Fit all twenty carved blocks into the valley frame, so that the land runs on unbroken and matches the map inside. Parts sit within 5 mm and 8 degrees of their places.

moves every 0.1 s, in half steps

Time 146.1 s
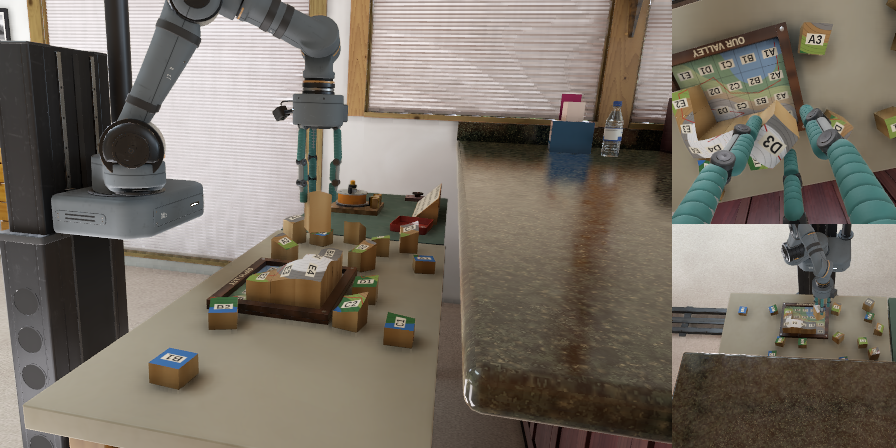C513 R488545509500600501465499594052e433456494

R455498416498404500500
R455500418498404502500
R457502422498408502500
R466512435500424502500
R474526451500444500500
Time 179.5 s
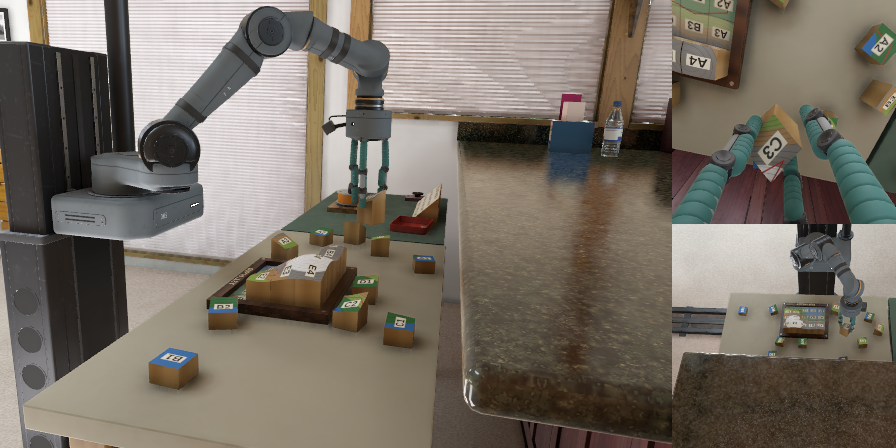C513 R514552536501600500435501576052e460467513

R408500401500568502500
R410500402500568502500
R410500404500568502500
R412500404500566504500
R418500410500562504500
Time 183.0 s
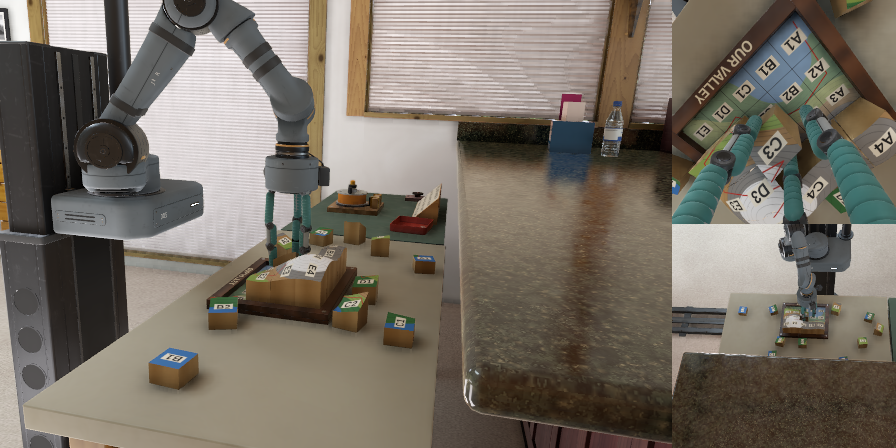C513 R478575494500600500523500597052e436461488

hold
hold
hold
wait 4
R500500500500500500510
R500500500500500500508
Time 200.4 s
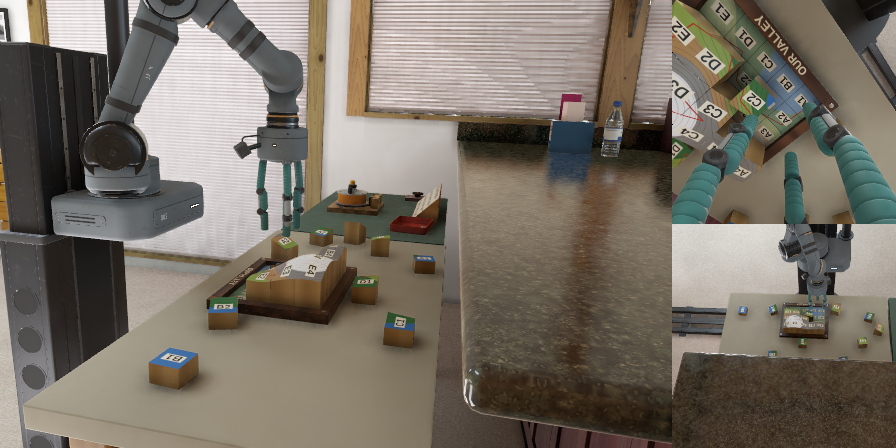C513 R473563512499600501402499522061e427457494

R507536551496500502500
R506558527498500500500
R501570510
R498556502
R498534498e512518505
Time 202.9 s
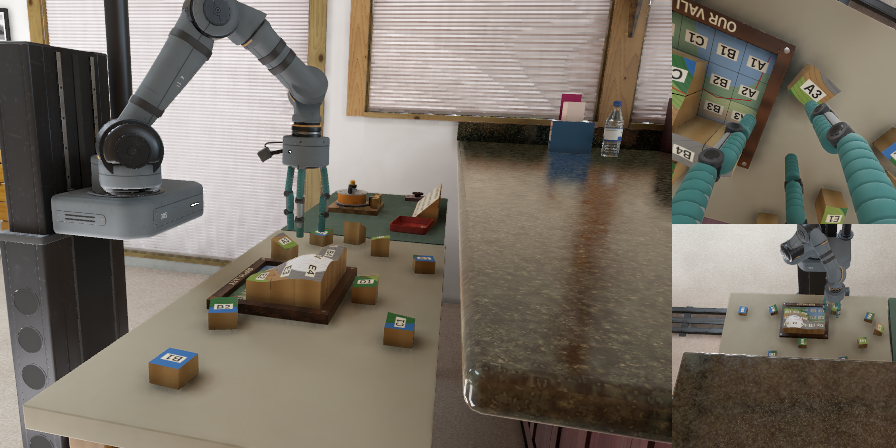C513 R484567531499600499427500568066e439461504

R566502618502578500500e564540572
R566502618502578498500e564544574
R566500616500578498500e563546578
R567500621500578498500
R568502619502578498500
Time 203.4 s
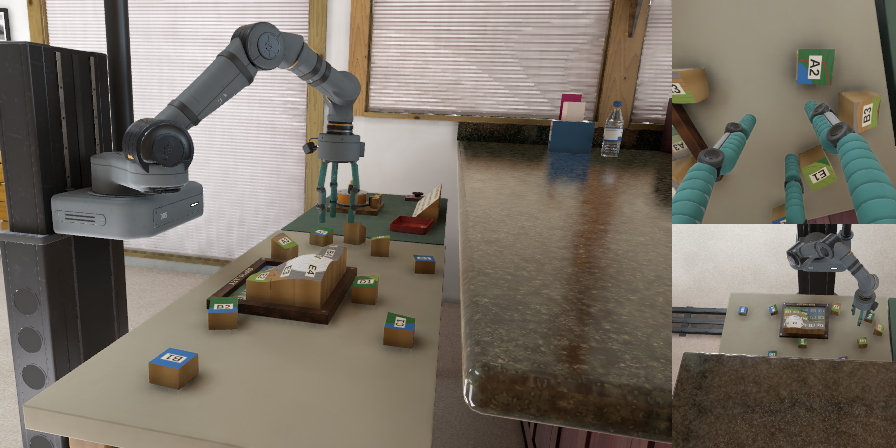C513 R502567563498600499491501600066e458473526

R568502617502576496500
R561504606500570496500
R552506593500562498500
R538506566502544498500
R525504536502524498500
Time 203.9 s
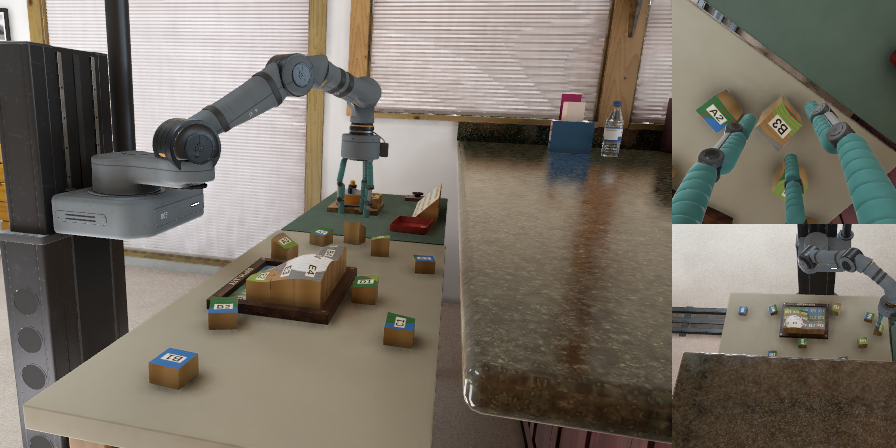C513 R515568587498600499544501590066e472485548

R511502511500510496500
R504500502
hold
hold
R500512498502500500500
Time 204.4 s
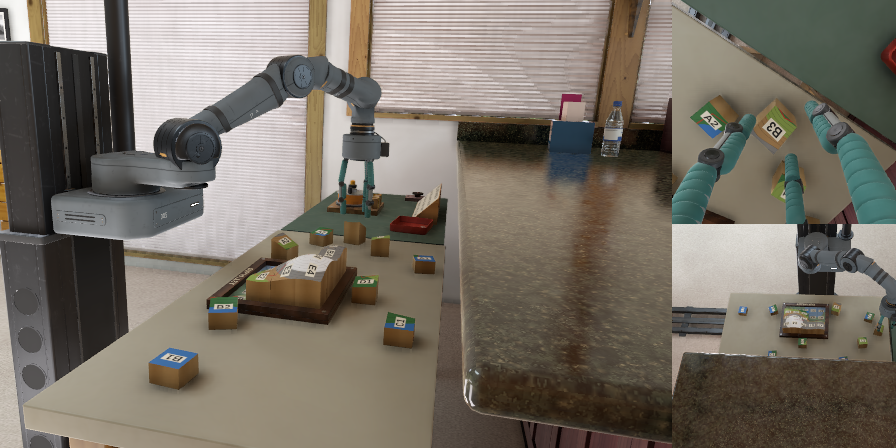C513 R516568588500600500547501589066e472486549

R500522498
R500530498
R500532500
R500526500
R500516500500500500460
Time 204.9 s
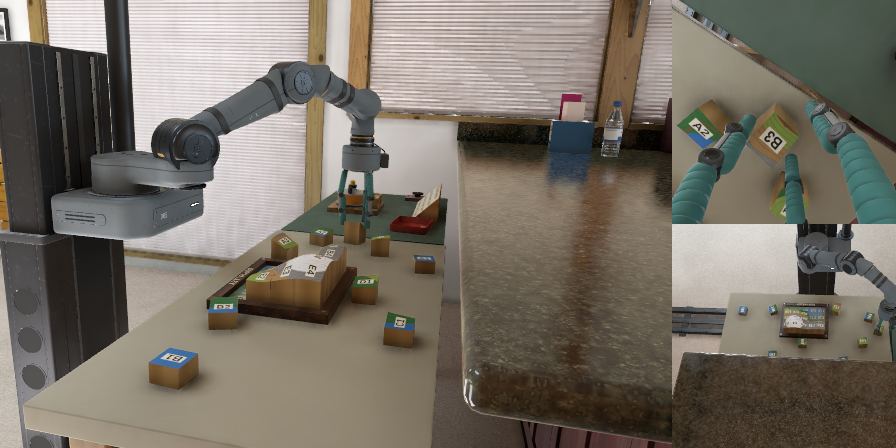C513 R516576587499600500547500588066e473489549

R500508500500500500460
R500504500500500500460
R500502500500500500460
R500500500500500500460
R500500500500500500460
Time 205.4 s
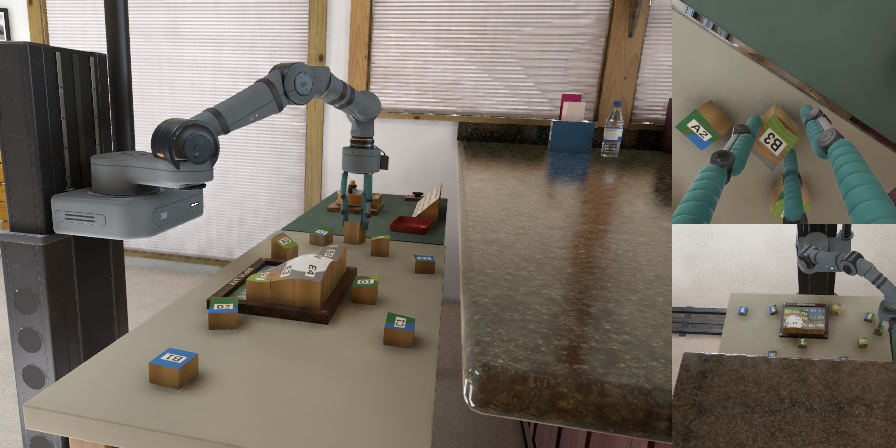C513 R515577587499600500547500588052e473490549

R500500500500500500460
R500500500500500500460
hold
hold
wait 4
R498488496500496500500
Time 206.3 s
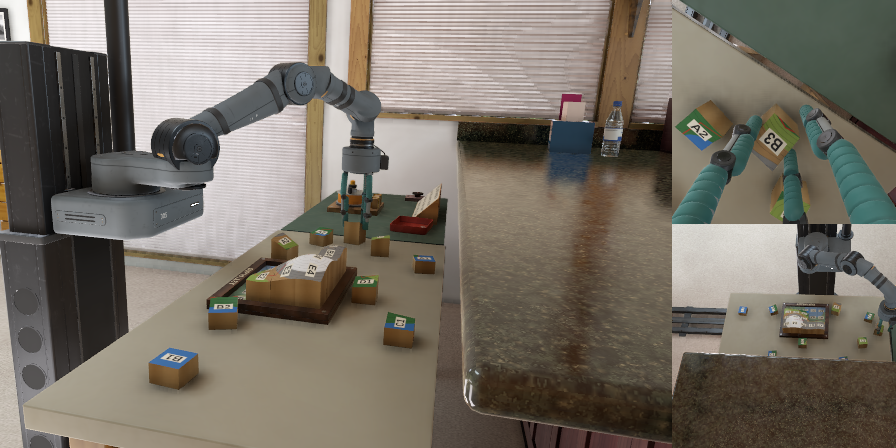C513 R515577587499600500547500588052e473490549

R493472487500492500500
R483442464500478500500
R471422439500462500500
R462414412500446500500
R453422393498434502500e446436413
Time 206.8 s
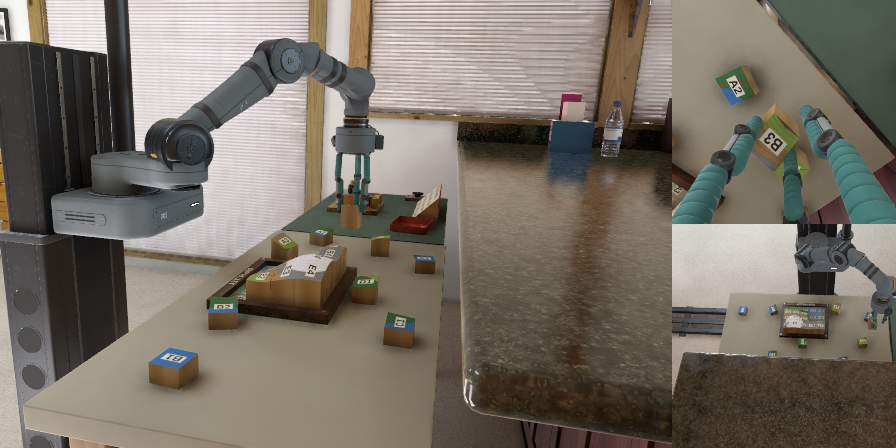C513 R510561575501600501521499598052e465477537

R450448383498426504500
R448476381498424504500
R446492383498426502500
R446498383498426502500
R446500383498424502500
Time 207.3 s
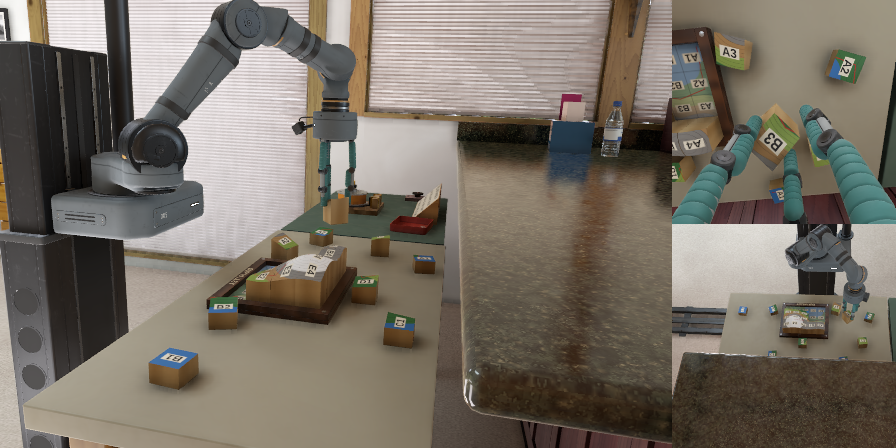C513 R497554544500600501453500588052e448464513

R448500383498424502500
R448500383498426502500
R450500385498428502500
R455502400498436502500
R463506418498446502500
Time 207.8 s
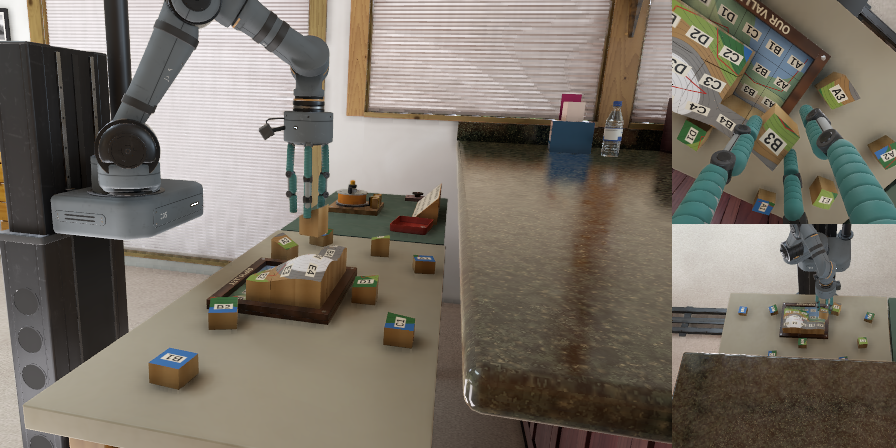C513 R484554514500600501408500540052e432457495

R477524446498464502500
R487542469498480502500
R495544488
R500532498500498500500
R500516500
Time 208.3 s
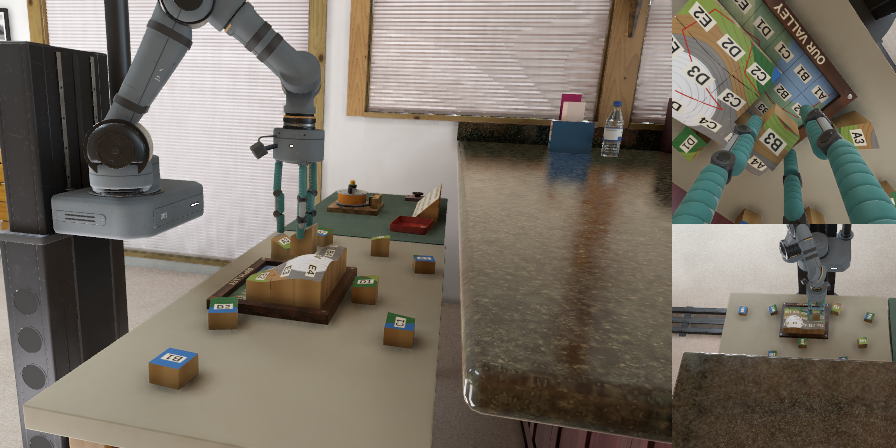C513 R480563506499600500403499523052e432458493

hold
hold
hold
hold
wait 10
R506512499
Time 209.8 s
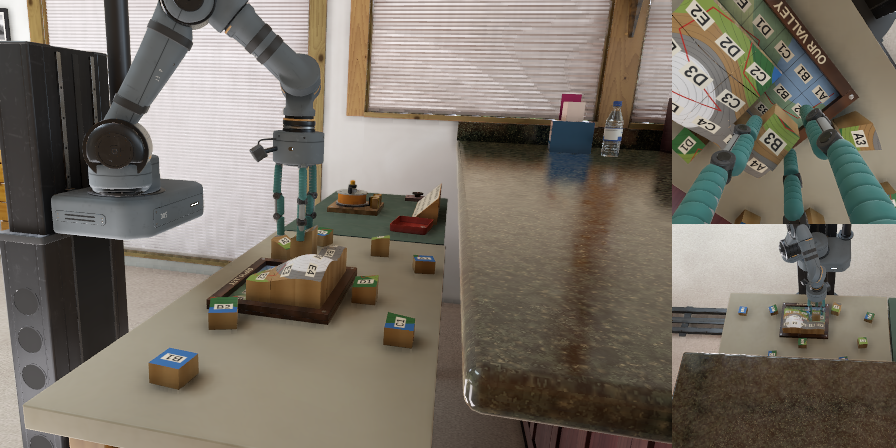C513 R480563506499600500403499523052e432458493

R514522497
R514526497
R510524497
R504522498
R504522500e508514501
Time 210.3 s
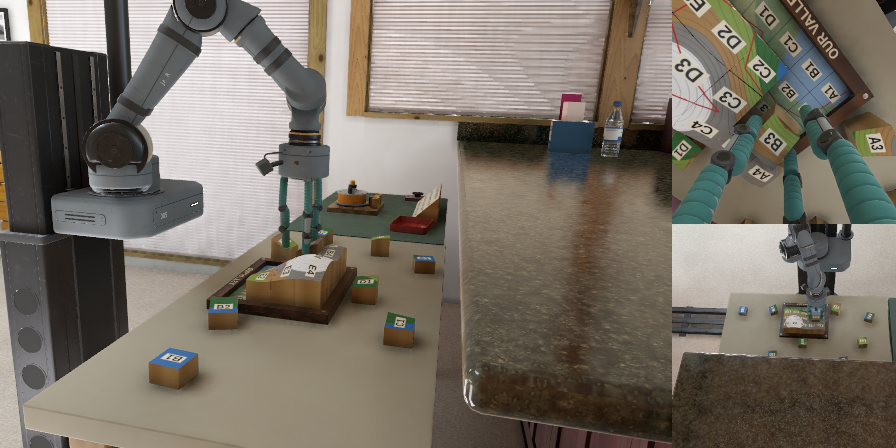C513 R483570505499600500403499523052e438461493

R502524500
R502522498
R502516498
R502510500
hold
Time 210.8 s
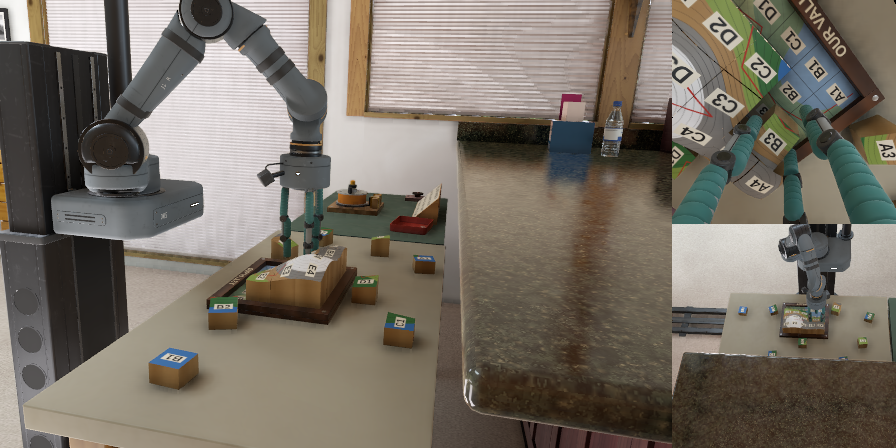C513 R484575505499600500403499523052e440463494

R500502500
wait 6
R500500500500500500510
R500500500500500500508
hold
hold
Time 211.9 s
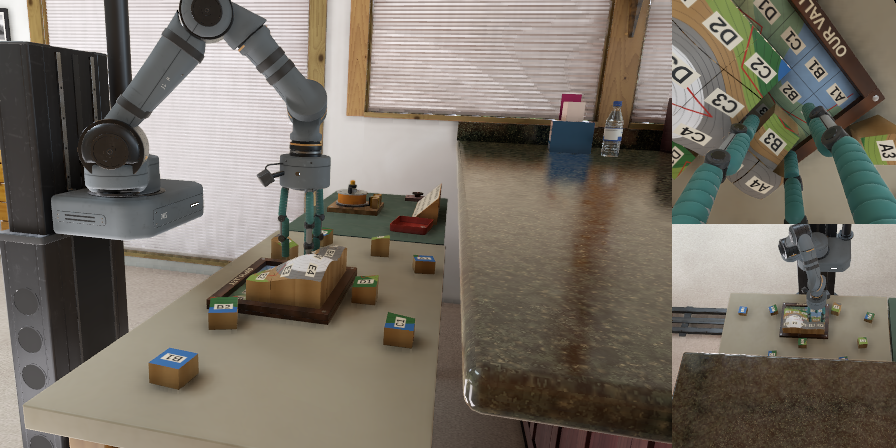C513 R484575505499600500403499523060e440463494

R500500500498500500500
R500498502490500503500
R498496504479500506500
R499496506467500507500
R499496508459500508500
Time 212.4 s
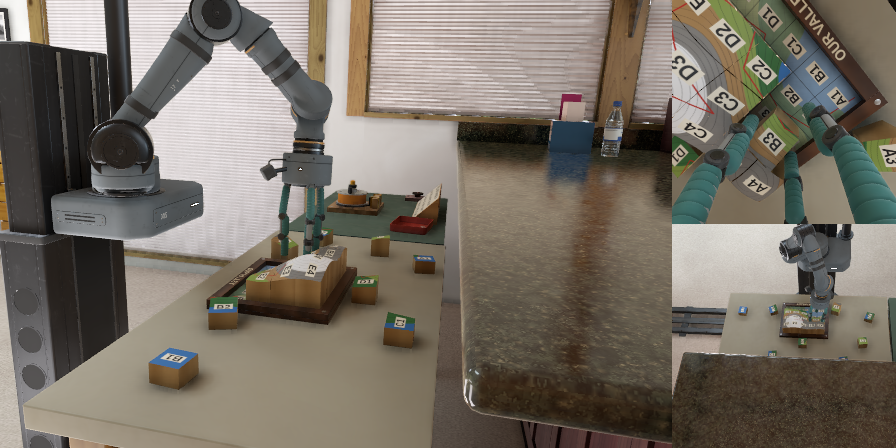C513 R483574505496599486403499523060e443464500

R499496508457500510500
R501500508459500508500
R499502506467500507500
R498502504475500506500
R496500496486500503500
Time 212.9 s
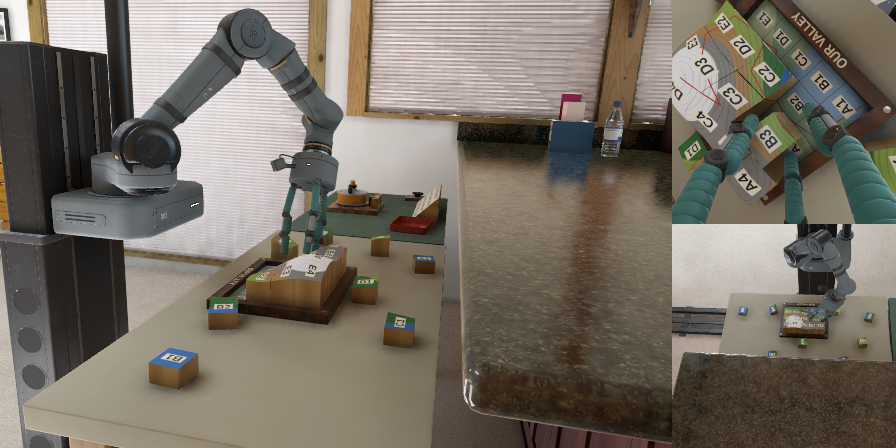C513 R483574507489589455403499523060e453470516

R497500488494500501500
R494500477
R492502473
R496500480
R497500490
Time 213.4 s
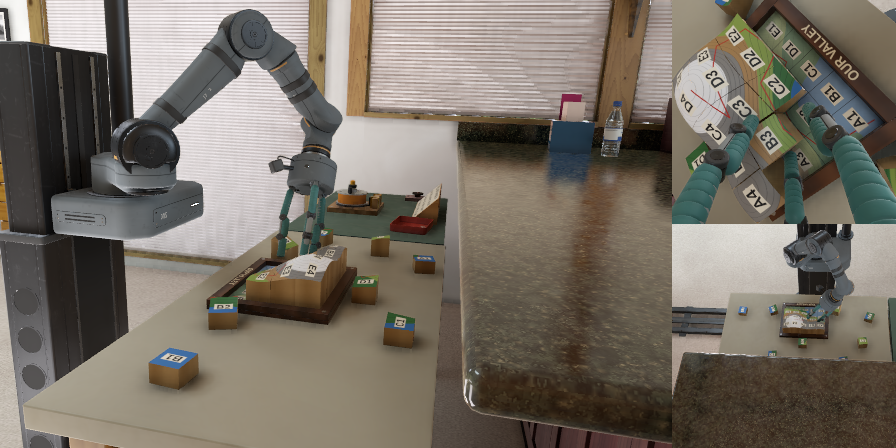C513 R482574502488587453403500523060e453470514

R498500496
R500500498
hold
hold
R500498504
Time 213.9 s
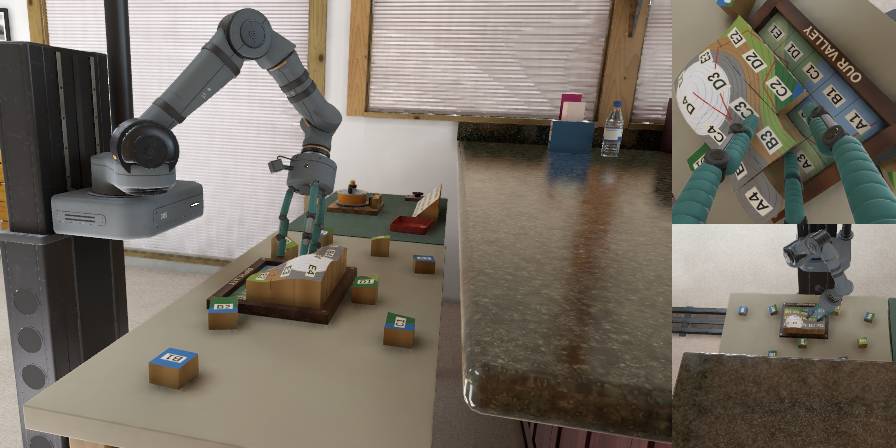C513 R482574501488587453403500523060e453469514

R501494506
R502482504
R502468502
R504448504502500500500
R511436513504498500500
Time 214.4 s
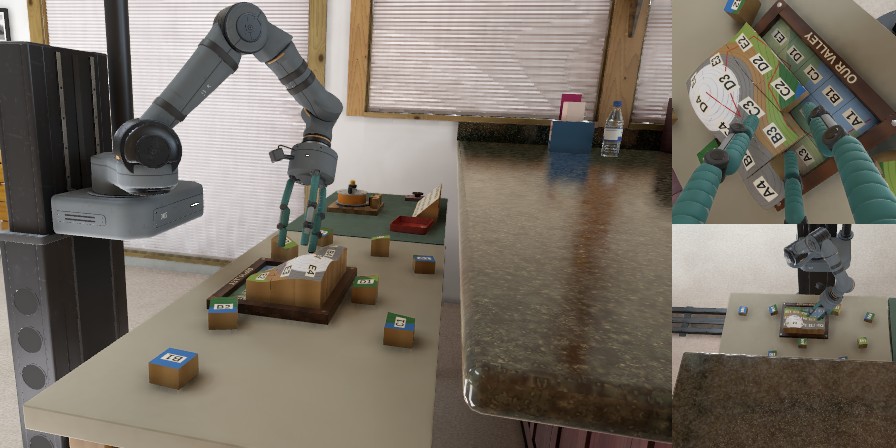C513 R483565503488588454403499523060e450464512

R527452535508498499500
R545476558514496497507
R565494584520494498500e528518521
R577502601524494498500
R583508608528492497500
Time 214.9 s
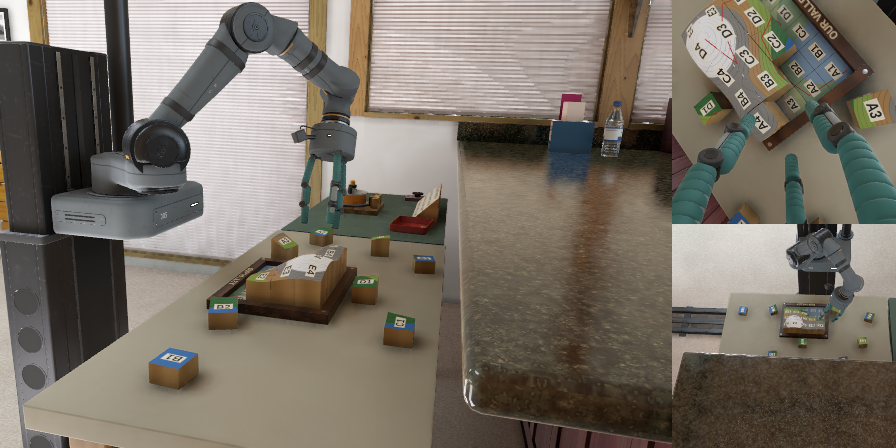C513 R498560523491595469402497518067e459469519

R584512610529492495500
R584524610529492493500
R584536610529492493500
R577542599527492492500
R567542586525494492500
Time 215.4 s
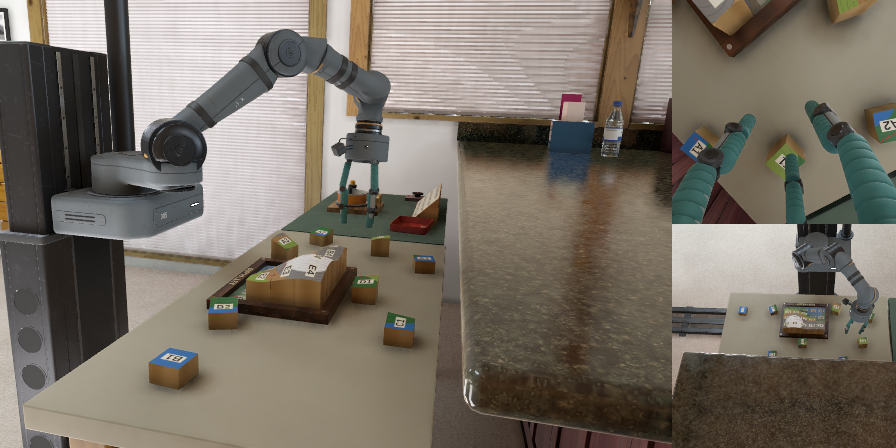C513 R517567549496599491401497511067e470477528

R547532560519496494500
R529518535510498495500
R513508515
hold
R500500500502500498500
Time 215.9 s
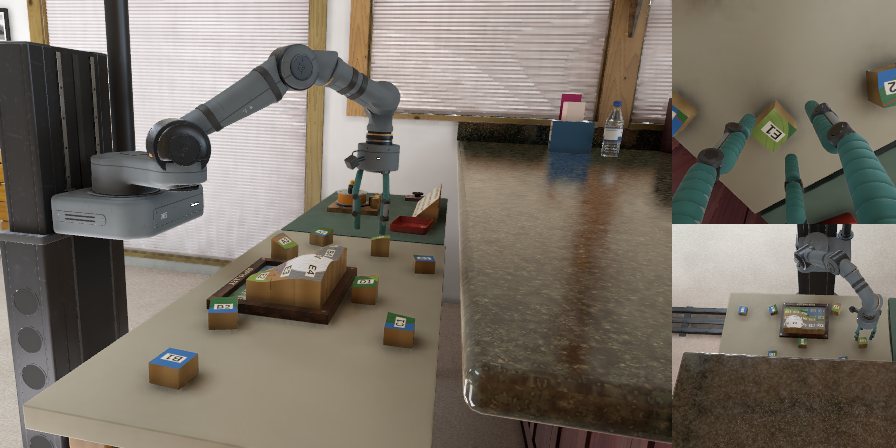C513 R524572559499600499400499510067e475482531

hold
hold
R500512500
R500522500
R500528498e504520498
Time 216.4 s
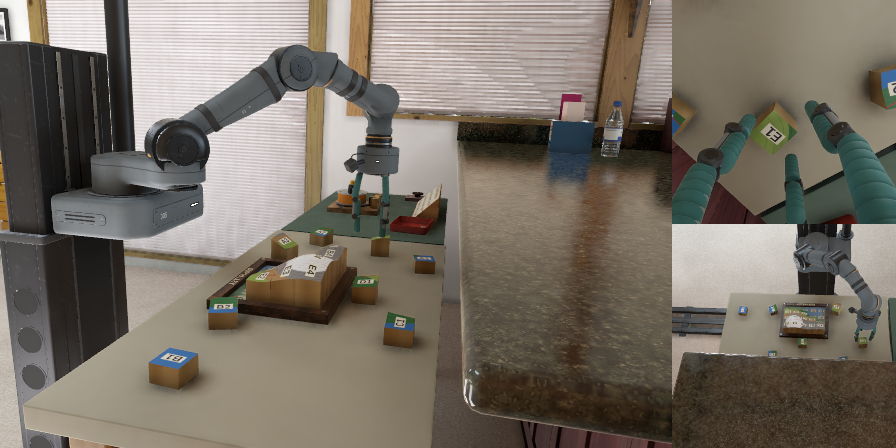C513 R524574558499600500400499510067e475483531

R500528500
R500522500
R500514502500498500460
R500508500500500500460
R500504498500500500460
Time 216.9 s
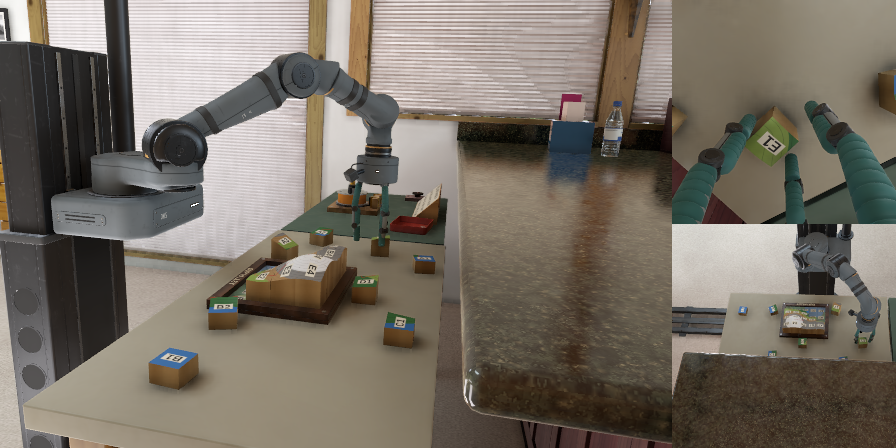C513 R524579559499600500400499509063e476486531

R500502498500500500460
R500500500500500500460
R500500500500500500460
R500500500500500500460
R500500500500500500460
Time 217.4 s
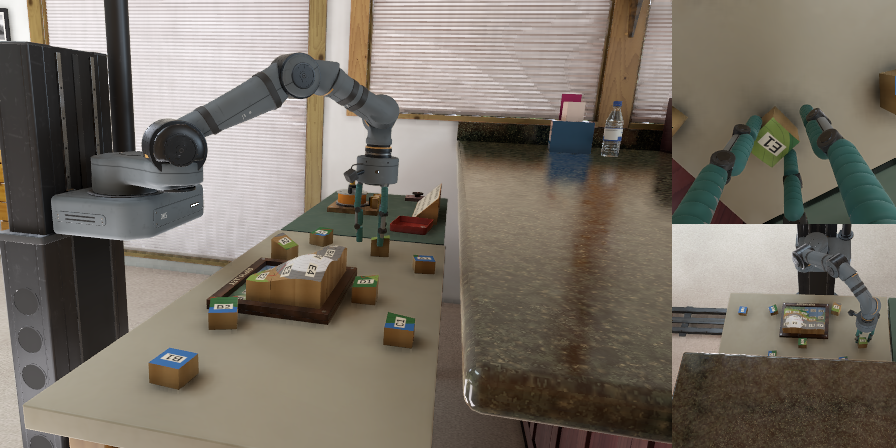C513 R524579558499600500400499509052e476487531

hold
hold
hold
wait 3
R493488491
R480470478
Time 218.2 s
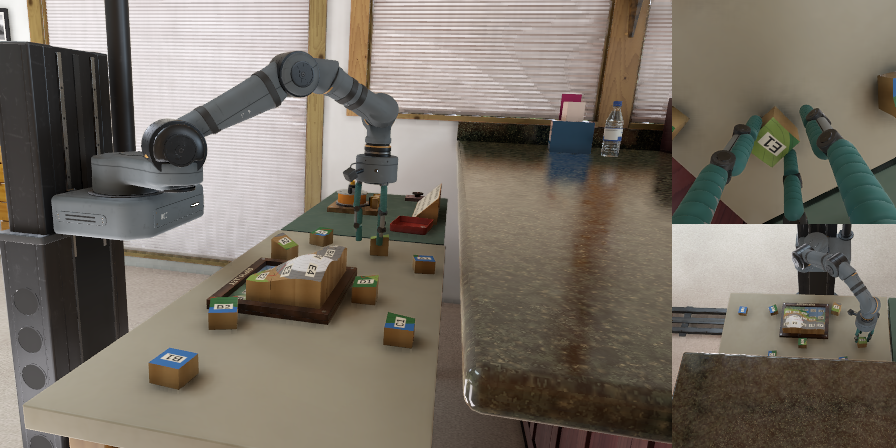C513 R523578557499600500400499509052e475486530

R460438454500502500500
R440414434500504500500
R425404415
R414410404500504502500
R410436402500506504500
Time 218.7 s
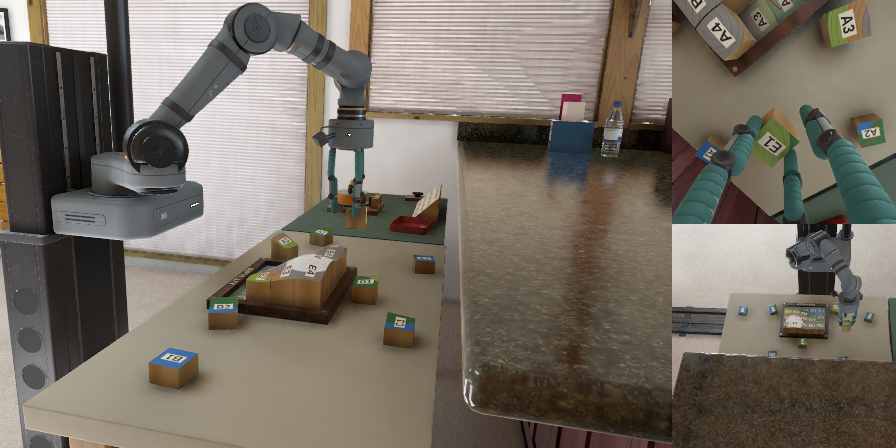C513 R505556536501600501401501512052e456467513

R410462402
R410484402500504504500
R410496402500504504500
R410500402500506504500
R412500402
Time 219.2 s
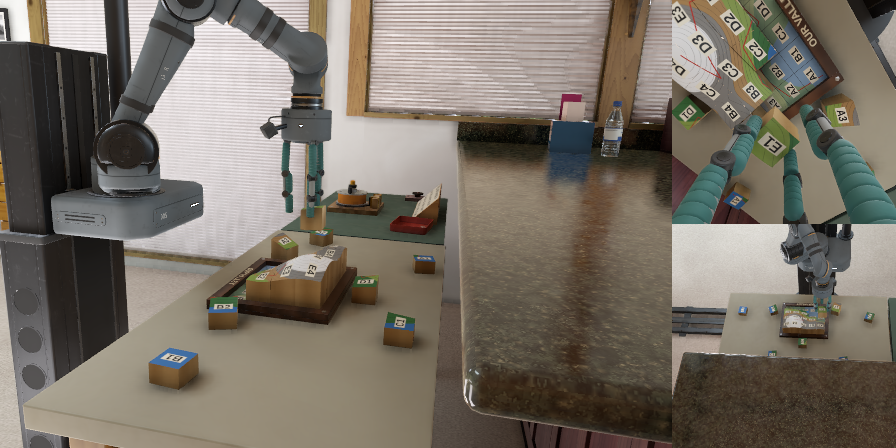C513 R481553510500600501401500517052e432456495

R413500400498504502500
R410498402498504502500
R410498402498506502500
R414502402
R422516411500504502500
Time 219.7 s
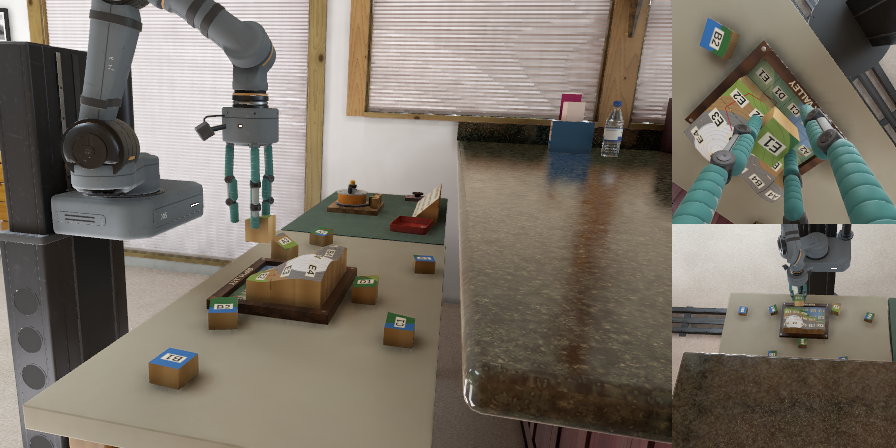C513 R458553483500600501402500520052e408452483

R434532426500504502500
R456556450
R475574470
R489564487
R498540498e519514494
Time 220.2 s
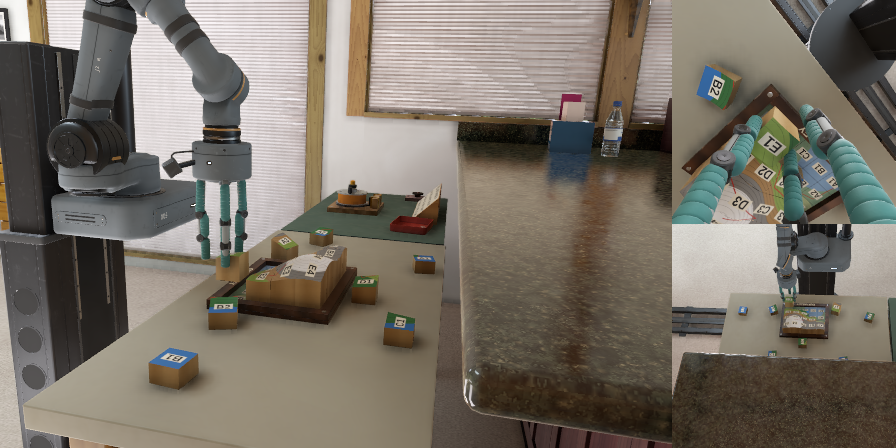C513 R450568473499600501402499522052e407453479

R500518502
hold
hold
hold
hold
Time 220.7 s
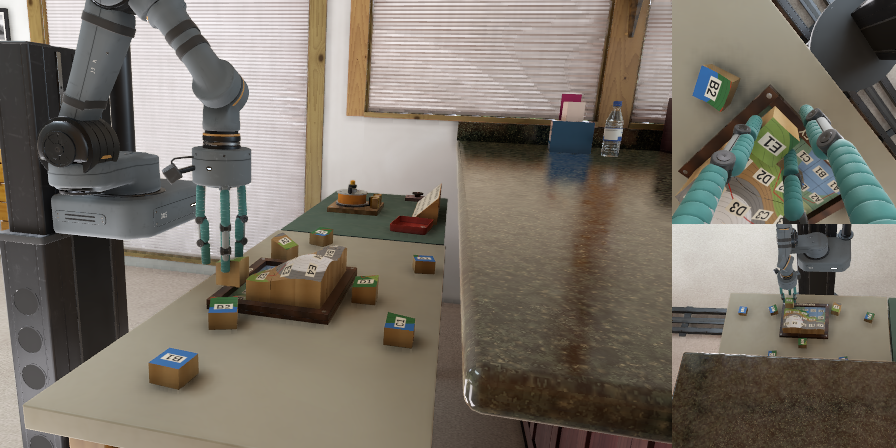C513 R450569473499600501402499522052e408454479

hold
hold
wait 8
R506504497
R514508495500502500500
R514508497
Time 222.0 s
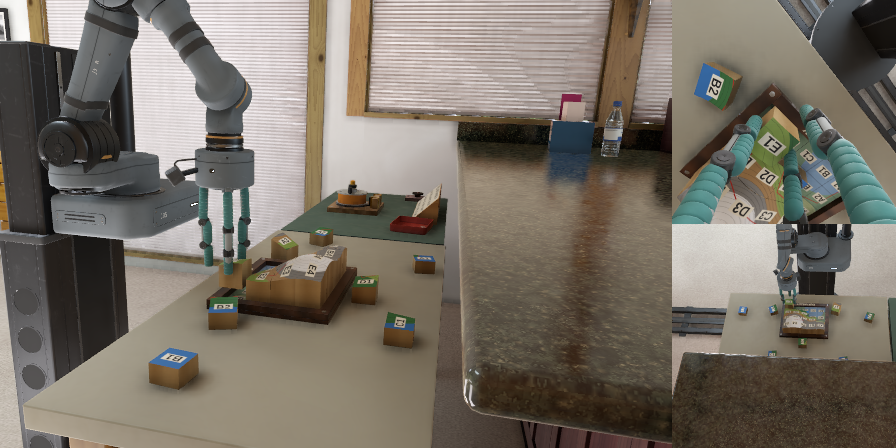C513 R451571473499600501403499523052e410455479

R510508499
R508514499
R506520499
R504522496
R500522498
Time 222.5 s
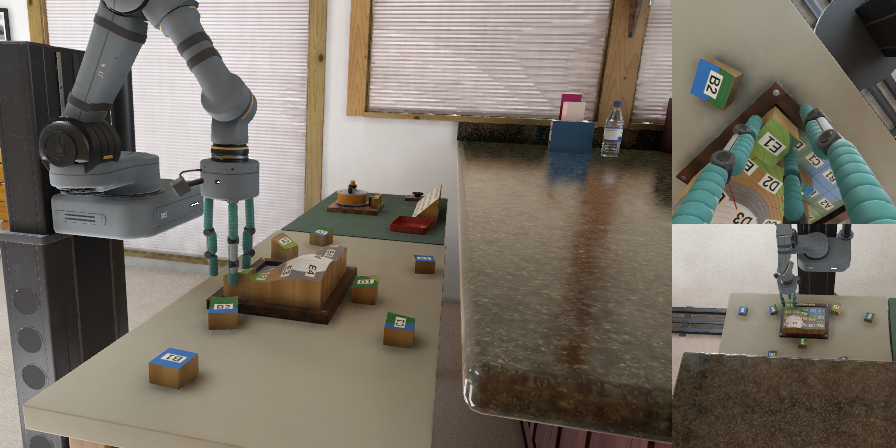C513 R453575472499600501403499523052e415457478

R498516498
R498510498
hold
hold
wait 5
R500500500500500500510
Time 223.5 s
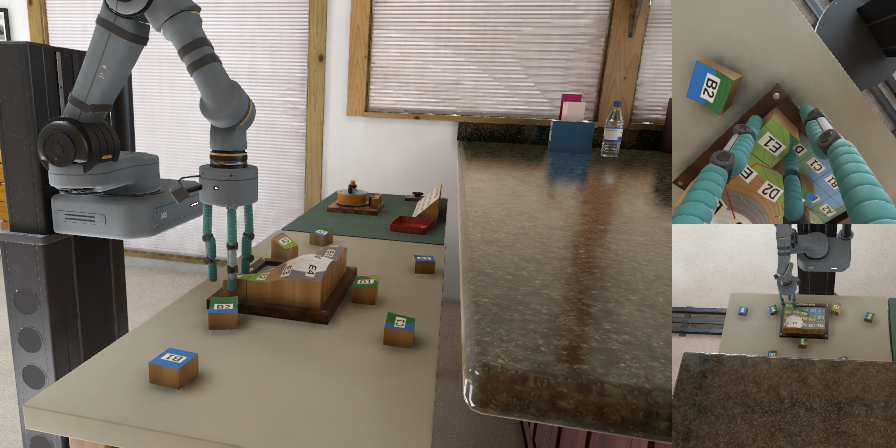C513 R453577472499600501403499523052e416458477

R500500500500500500508
hold
hold
hold
hold
R500490500
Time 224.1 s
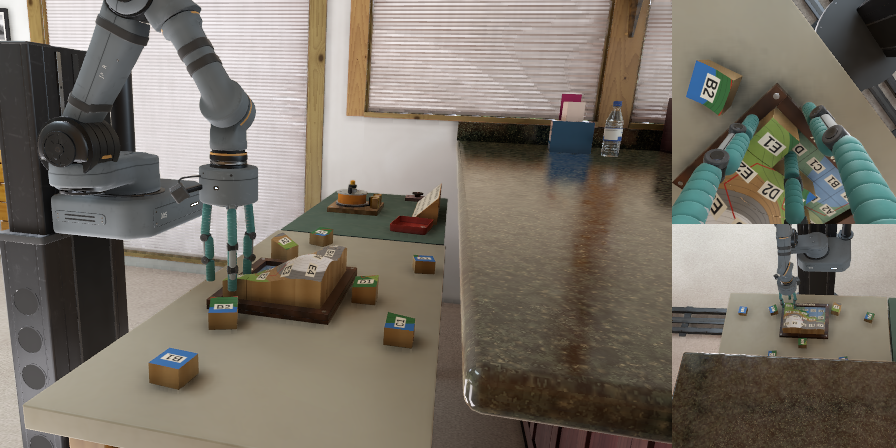C513 R453577472499600501403499523060e416458477

R500474498
R500456496500498500500
R501446490500496500500
R497458470500488500500
R495476447500478500507
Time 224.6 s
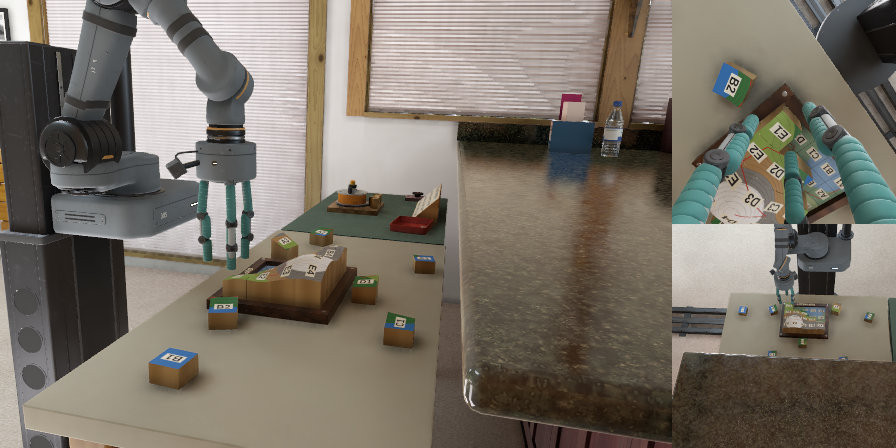C513 R453566468500600501401500516060e409454478

R493492423500466500500
R490504411500460502500
R491522421498466502500
R495538441498476500500
R497538468498486500500
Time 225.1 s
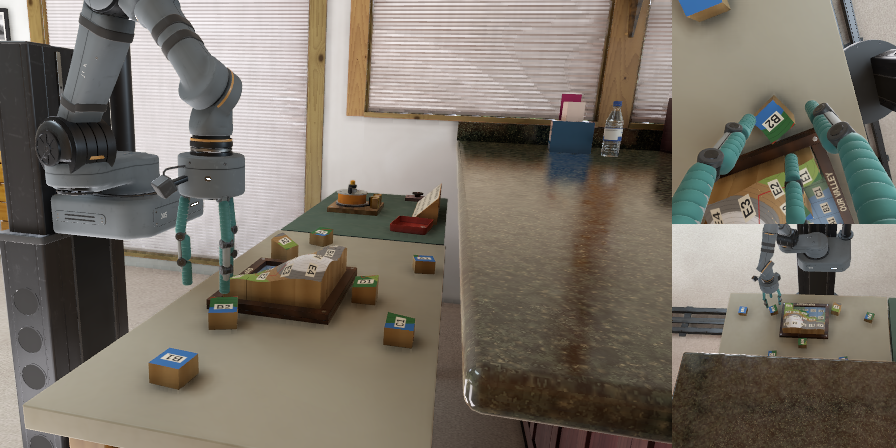C513 R451572448499600502401499487067e413458467

R499530488498494500500
R498516498
hold
R500500500
hold
R500502500
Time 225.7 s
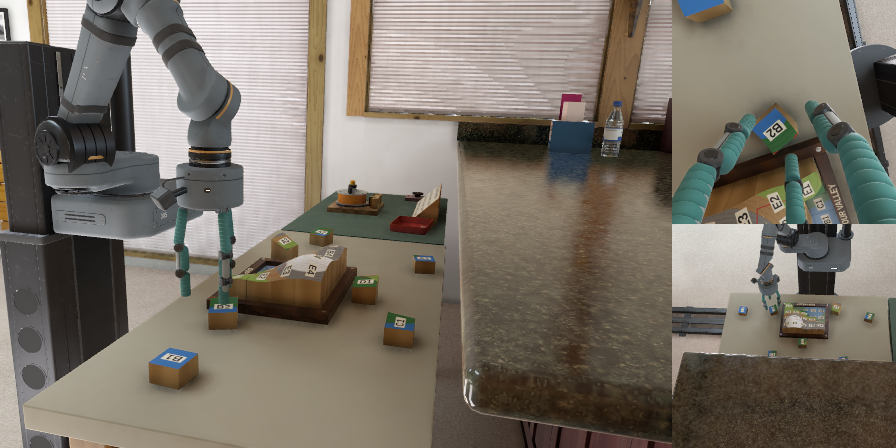C513 R451574448499600501401499486067e414459467

R500510502
R500520502
R500528500
R500530500
R500524500
